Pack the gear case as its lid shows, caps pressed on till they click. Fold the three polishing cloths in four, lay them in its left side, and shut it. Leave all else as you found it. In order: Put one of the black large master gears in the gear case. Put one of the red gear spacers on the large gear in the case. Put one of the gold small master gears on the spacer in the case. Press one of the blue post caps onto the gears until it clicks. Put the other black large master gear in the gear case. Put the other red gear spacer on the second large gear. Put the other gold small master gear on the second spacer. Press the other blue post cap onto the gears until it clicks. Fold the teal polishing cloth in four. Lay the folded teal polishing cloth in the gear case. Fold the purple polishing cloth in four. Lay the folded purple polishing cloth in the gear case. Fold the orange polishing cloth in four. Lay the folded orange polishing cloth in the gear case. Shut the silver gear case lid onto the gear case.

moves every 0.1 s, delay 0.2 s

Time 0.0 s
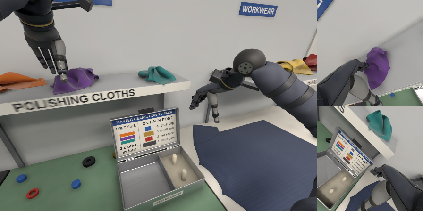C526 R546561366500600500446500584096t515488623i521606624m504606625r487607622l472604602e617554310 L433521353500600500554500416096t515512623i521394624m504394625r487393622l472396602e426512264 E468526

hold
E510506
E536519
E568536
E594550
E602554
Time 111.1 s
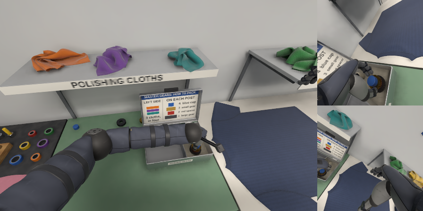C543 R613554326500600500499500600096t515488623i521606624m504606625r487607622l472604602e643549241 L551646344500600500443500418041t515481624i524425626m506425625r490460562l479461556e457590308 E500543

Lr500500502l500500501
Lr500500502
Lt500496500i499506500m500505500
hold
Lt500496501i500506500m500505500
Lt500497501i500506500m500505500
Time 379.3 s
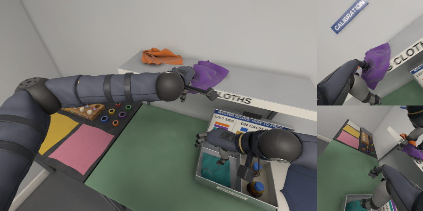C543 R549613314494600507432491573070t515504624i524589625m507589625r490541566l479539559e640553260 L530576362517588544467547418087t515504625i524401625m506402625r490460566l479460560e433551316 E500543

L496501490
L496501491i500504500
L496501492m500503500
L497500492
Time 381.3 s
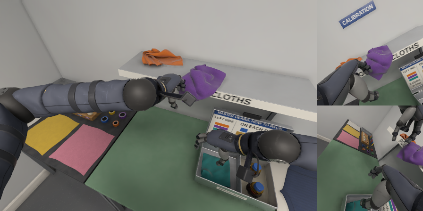C543 R549614314494600507432491573070t515504624i524589625m507589625r490541566l479539559e640553260 L520576348535588531470542414054t515489625i524420626m506420626r490460566l479460560e417555311 E500543

L486506499490505486500t500499500
L487506501489504486500t501488498i499506499m500506498r500500498l500500498
L489506503490503486500t500497500i500502500m500502500r500500501l500501500
L489507504491502486500i500499500m500499500r500500501
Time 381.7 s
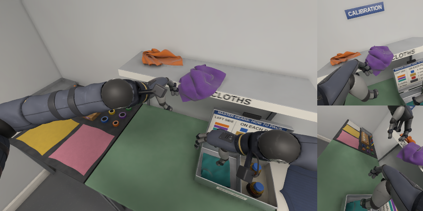C543 R549614314494600507432491573070t515504624i524589625m507589625r490541566l479539559e640553260 L515578346555582515472535410047t515485625i524423626m506423626r490460566l479460560e404562304 E500543

L489508504491501485500t500504501r500500501e483510484
L490508505491500485500t500502500e486511485
L491508505491500485500
L491509506491500485500
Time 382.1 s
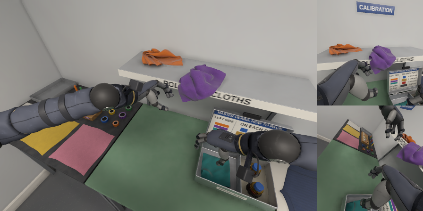C543 R549614314494600507432491573070t515504624i524589625m507589625r490541566l479539559e640553260 L511581348572569503477528407044t515482625i524424625m506423625r490460566l478461560e396568297 E500543

L491510506491500485500
L492509506491500485500
L492510507491500485500
L493510507492500485500
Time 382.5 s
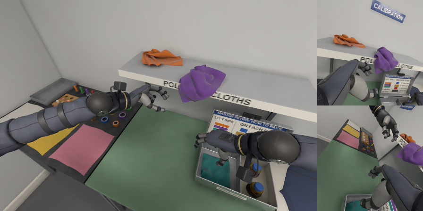C543 R549614314494600507432491573070t515504624i524589625m507589625r490541566l479539559e640553260 L507585350586551494482520404045t515483624i524424625m506423625r490460566l478461560e392574291 E500543

L494509507492499486500
L495509508492499488500
L496509508493500489500
L496508509494500490500
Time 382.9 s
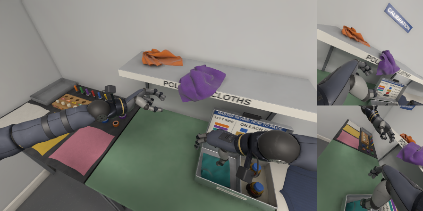C543 R549614314494600507432491573070t515504624i524589625m507589625r490541566l479539559e640553260 L505588353595530490486511402045t515483624i524424625m506423625r490460566l478461560e390575288 E500543

L496507508495499491500
L498507506495500492500
L498506506496500493500
L498504505496500494500
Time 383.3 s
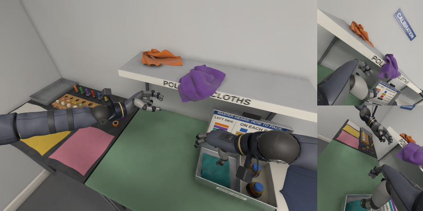C543 R549614314494600507432491573070t515504624i524589625m507589625r490541566l479539559e640553260 L503591356598514489488504401045t515483624i524424625m506423625r490460566l478461560e391563294 E500543

L499505504497500495500
L500503504498500496500
L500502502
hold
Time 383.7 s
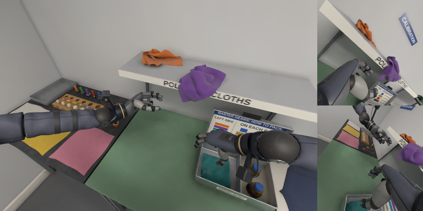C543 R549614314494600507432491573070t515504624i524589625m507589625r490541566l479539559e640553260 L503592358599506488488501401045t515483624i524424625m506423625r490460566l478461560e394563296 E500543

hold
L501501503499500497500
L504502507499501494500
L507504509498503493500
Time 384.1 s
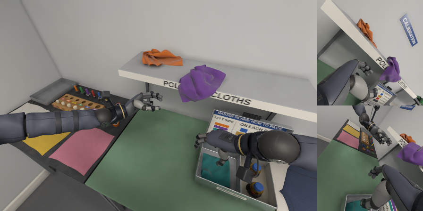C543 R549614314494600507432491573070t515504624i524589625m507589625r490541566l479539559e640553260 L503593359599503488488500401045t515483624i524424625m506423625r490460566l478461560e394564296 E500543

L508504510498503492500
L510503509499503492500
L511503507498502492500
L511502506498502491500
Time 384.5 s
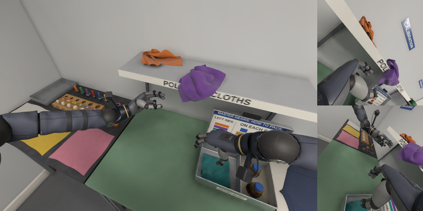C543 R549614314494600507432491573070t515504624i524589625m507589625r490541566l479539559e640553260 L506594363598491484484500401045t515483624i524424625m506423625r490460566l478461560e399565300 E500543

L512502505498503491500
L513502504498503491500
L514502503498502491500
L514502501498502492500
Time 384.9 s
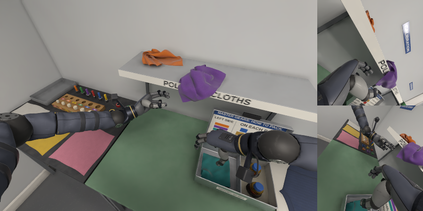C543 R549614314494600507432491573070t515504624i524589625m507589625r490541566l479539559e640553260 L511594366596478480480499402045t515483624i524424625m506423625r490460566l478461560e407570304 E500543

L514500500499502492500
L516497498
L519494496e511501505
L521492494499500500500
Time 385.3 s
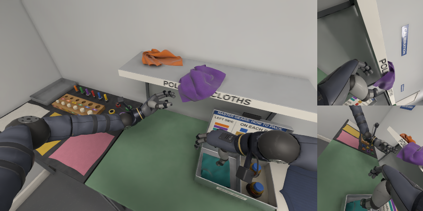C543 R549614314494600507432491573070t515504624i524589625m507589625r490541566l479539559e640553260 L516594366592467478477500403045t515483624i524424625m506423625r490460566l478461560e415576307 E500543

L522491493
L519492494500500500500
L516494496
L512496497
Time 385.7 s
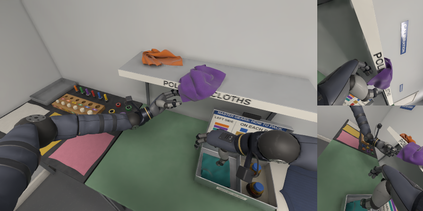C543 R549614314494600507432491573070t515504624i524589625m507589625r490541566l479539559e640553260 L526590364591466478476500403045t515483624i524424625m506423625r490460566l478461560e419576308 E500543

L509496497
hold
hold
L500500500
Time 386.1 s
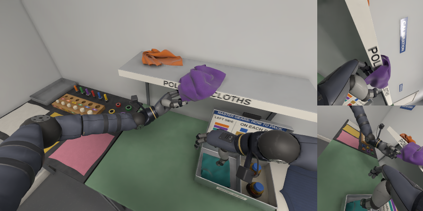C543 R549614314494600507432491573070t515504624i524589625m507589625r490541566l479539559e640553260 L531589362591466478476500403045t515483624i524424625m506423625r490460566l478461560e422577309 E500543

hold
Lt500495500i500504500m500504500
Lt500494500i500505500m500505500
Li500505500m500505500
Lt500495500i500505500m500505500
Lt500496500i500505500m500505500
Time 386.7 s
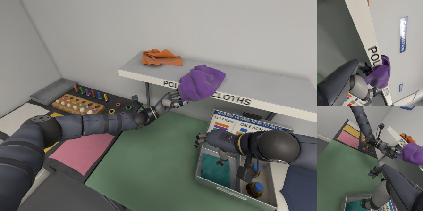C543 R549614314494600507432491573070t515504624i524589625m507589625r490541566l479539559e640553260 L531589362591466478476500403038t515479625i524427625m506426625r490460566l478461560e422577309 E500543

Lt500496500i500505500m500505500
Lt500496500i500505500m500505500
Lt500495500i500505500m500505500
Lt500495500i500505500m500505500
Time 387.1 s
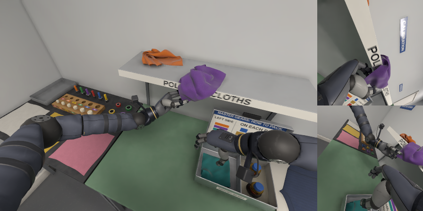C543 R549614314494600507432491573070t515504624i524589625m507589625r490541566l479539559e640553260 L531589362591466478476500403028t515475625i524432625m506431625r490460566l478461560e422577309 E500543

Lt500495500i500505500m500505500
Lt500495500i500505500m500505500
Lt500495500i500505500m500505500
Lt500495500i500505500m500505500
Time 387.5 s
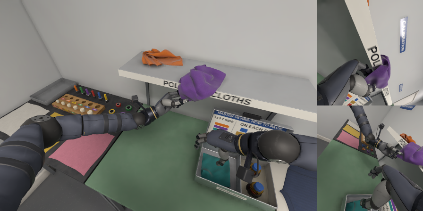C543 R549614314494600507432491573070t515504624i524589625m507589625r490541566l479539559e640553260 L531589362591466478476500403015t515469625i524439625m506438625r490460566l478461560e422577309 E500543

Lt499495500i500506500m500505500
Lt499495500i500506500m500505500
Lt500495500i500506500m500505500
Lt500494500i500506499m500505500
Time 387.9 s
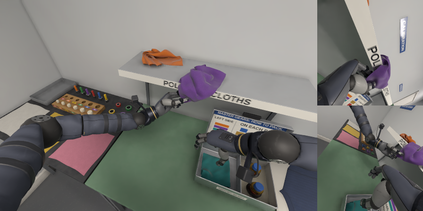C543 R549614314494600507432491573070t515504624i524589625m507589625r490541566l479539559e640553260 L531589362591466478476500403003t515463625i524445626m506445625r490460566l478461560e422577309 E500543

Lt500492499m500506499
Lt501494499m500503499
Lt502484494i497508497m499508495r500500498l501499499
Lt503474489i495513495m498513493r500500497l501500497
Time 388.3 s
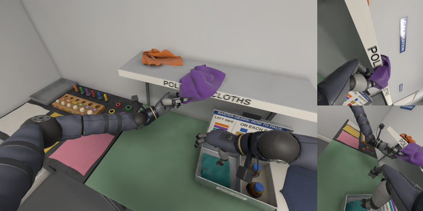C543 R549614314494600507432491573070t515504624i524589625m507589625r490541566l479539559e640553260 L531589362591466478476500403000t514461626i525450626m506447627r490460566l478461560e422577309 E500543

Lt504467484i494516492m498517490r500500497l501499497
Lt505468485r500500497
Lr500500497l501500497
Li495514494r500500497l500500498
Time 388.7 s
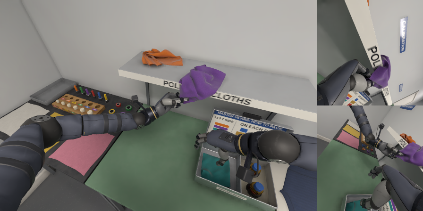C543 R549614314494600507432491573070t515504624i524589625m507589625r490541566l479539559e640553260 L531589362591466478476500403000t513459625i524452625m505448626r490460563l479461557e422577309 E500543

Lr500500497l500500498
Lr500499497l500500498
Ll500499498
Lr500499498l500499498
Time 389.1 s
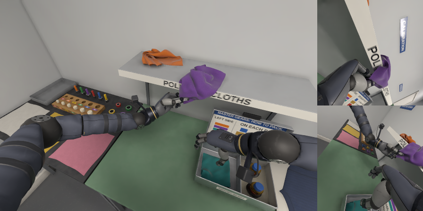C543 R549614314494600507432491573070t515504624i524589625m507589625r490541566l479539559e640553260 L531589362591466478476500403000t514459625i523452625m506448626r490460559l479460554e422577309 E500543

Lr500499498
Ll500499499
Lr499499499l500499499
Lr499499499
hold
Lr500499499
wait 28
R501502500499501501500t500508500i500493500m500494500 L496499497501500502500
R502504500498501502500t500514500i500487500m500488500 L493497493503499505500
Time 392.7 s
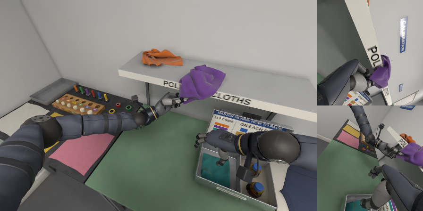C543 R549614314494600507432491573070t515504624i524589625m507589625r490541566l479539559e640553260 L531589362591466478476500403000t514459625i523452625m506448626r490457556l478458551e422577309 E500543

R502506500496501503500t500513500i500487500m500488500 L490496489504499507500
R502508501496501504500t500511500i500489500m500488500 L487495487504499508500
R503509501495502504500t500505500i499497500m500498500 L485495486505499510500
R503509501494502504500t500499500i500498500m500498500 L485494484506498512500e474485491
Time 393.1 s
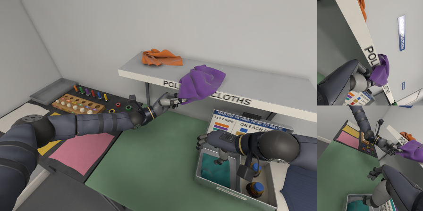C543 R549616314492600503433492574048t515515624i524578625m507579625r490541566l479539559e640553259 L529588360594473478477502403000t514459625i523452625m506448626r490457556l478458551e417575308 E500543

R503510501494502505500t500499500i500499500m500499500 L484493484507498513500e473485489
R503509501494502506500t500510498i500493499m499493498r500500499l500500499 L484492484507498514500
R502507501494502506500t500502500i500499500m500498500r500500501l500499500 L486491486507499515500
R502506501494503507500t500507499i500497499m500497499r500499500 L488492488507499515500e481491488
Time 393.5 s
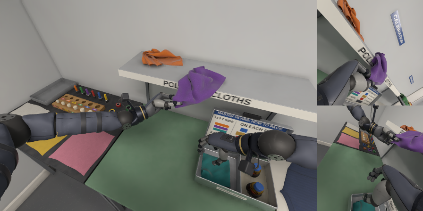C543 R550620314485599495435494576040t515519624i524573625m507574625r490541566l479539559e640554259 L522586353597491479479506402000t514459625i523452625m506448626r490457556l478458551e405570303 E500543

R501506501494503507500t500497501i500502500m500502501r500500501l500500501 L490492491507499515500e483487490
R501505502494503507500m500501501 L491491491506500514500e489468497
R500505502494503507500i500502501 L493490491506500514500e495445503
R500505501494503508500 L492490493506499515500e501433502
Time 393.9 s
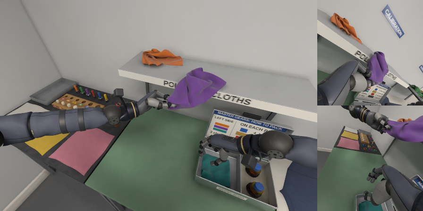C543 R551623314475596487439495579030t515525624i524570624m506571624r490540566l479539559e641555258 L517584348597515482480511403000t514459625i523452625m507448626r490457556l478458551e396565298 E500543

R500505501494503508500 L492491493506499516500e507432499
R501504501494503507500 L492491494507500516500e512435496
R500503501494503507500 L493491495507500515500e516438493
R499504502494503508500 L493490494506499515500e520440489
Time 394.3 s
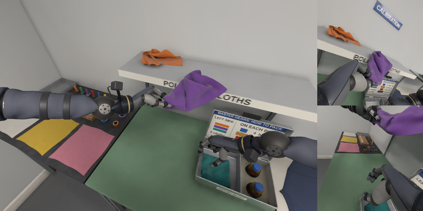C543 R550625315465591480443496582035t515522624i524572625m506572625r490540566l479539560e641556258 L513581345592535484478514403000t514459625i523452625m507448627r490457556l478458551e396539298 E500543

R499504502494503508500 L493491494506499516500e523443486
R499502501494503508500 L494491494506499516500
R499502501494503508500 L494491493506499515500
R499502501494503507500 L493492492506500515500e525459479
